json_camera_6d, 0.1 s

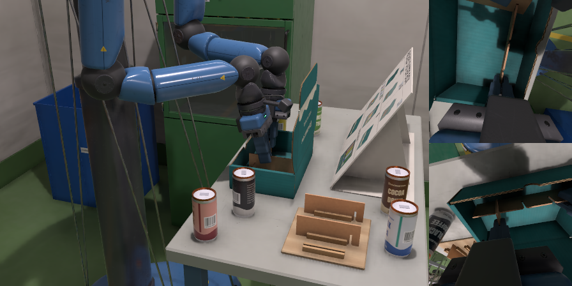R 127 36 1182, 26 91 32, 36 -40 84, 2. L 153 -2 1316, -4 96 26, -94 -12 33, 7. Base. Camera 1447, -2 -91 -42
{"right": {"position": [0.127, 0.036, 1.182], "rotation": [-0.896, 0.107, 0.430, 0.357, -0.402, 0.843], "gripper": 0.002}, "left": {"position": [0.153, -0.002, 1.316], "rotation": [-0.347, 0.235, -0.908, -0.937, -0.124, 0.326], "gripper": 0.007}, "base": [0.000, 0.000, 0.000]}

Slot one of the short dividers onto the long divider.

{"right": {"position": [0.127, 0.047, 1.188], "rotation": [-0.896, 0.107, 0.431, 0.357, -0.402, 0.843], "gripper": 0.000}, "left": {"position": [0.153, -0.002, 1.316], "rotation": [-0.346, 0.235, -0.908, -0.937, -0.124, 0.325], "gripper": 0.008}, "base": [0.000, 0.000, 0.000]}
